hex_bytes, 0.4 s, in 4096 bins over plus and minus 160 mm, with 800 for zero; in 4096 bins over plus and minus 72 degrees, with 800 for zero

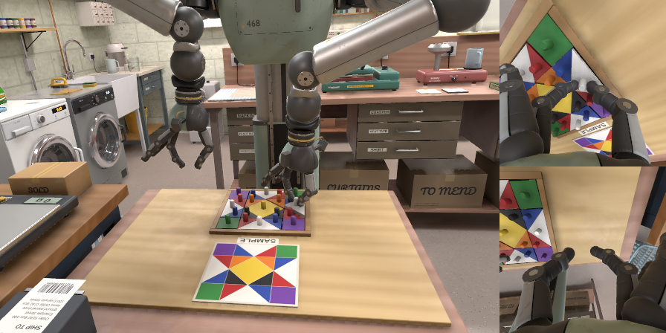R -165 302 834, -10 99 1, -99 -10 8, 23, tips 0 -21 145, 23 102 129, 0 19 147, -23 99 132. L 91 396 796, -7 99 9, 61 11 -78, 10, tips 0 14 145, 23 -94 136, 0 -13 146, -23 -96 134. Base. Camera 1243, -2 36 93, 100 6 0

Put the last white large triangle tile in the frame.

800800800800800800D1E80080080080080080080080080080080080080180C87C800800800F40800800800800800800800800800800800800800800800
